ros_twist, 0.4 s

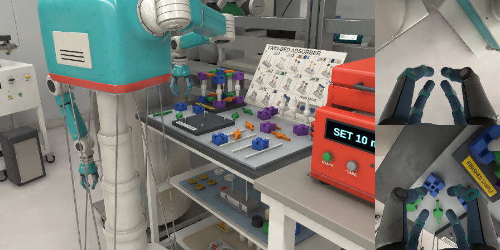R 416 35 954, -1 0 -100, -26 -97 0, 48, tips 0 -31 123, 30 0 123, 0 30 123, -30 0 123. L 82 341 532, 0 0 -100, 0 -100 0, 20, tips 0 17 123, 17 0 123, 0 -17 123, -17 0 123. Base. Camera -755 -1005 1361, 71 62 -34, 64 -76 -4

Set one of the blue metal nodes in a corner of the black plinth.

right_twist: {linear: {x: 0.002, y: 0.028, z: -0.060}, angular: {x: 0.01, y: 0.00, z: 0.24}}
right_gripper: {position: 0.048}
right_thumb: {thumb_x: 0.000, thumb_y: 0.000, thumb_z: 0.000}
right_index: {index_x: 0.000, index_y: 0.000, index_z: 0.000}
right_middle: {middle_x: 0.000, middle_y: 0.000, middle_z: 0.000}
right_ring: {ring_x: 0.000, ring_y: 0.000, ring_z: 0.000}
left_twist: {linear: {x: 0.000, y: 0.000, z: 0.000}, angular: {x: 0.00, y: 0.00, z: 0.00}}
left_gripper: {position: 0.020}
left_thumb: {thumb_x: 0.000, thumb_y: 0.000, thumb_z: 0.000}
left_index: {index_x: 0.000, index_y: 0.000, index_z: 0.000}
left_middle: {middle_x: 0.000, middle_y: 0.000, middle_z: 0.000}
left_ring: {ring_x: 0.000, ring_y: 0.000, ring_z: 0.000}
cmd_vel: {linear: {x: 0.000, y: 0.000}, angular: {z: 0.000}}
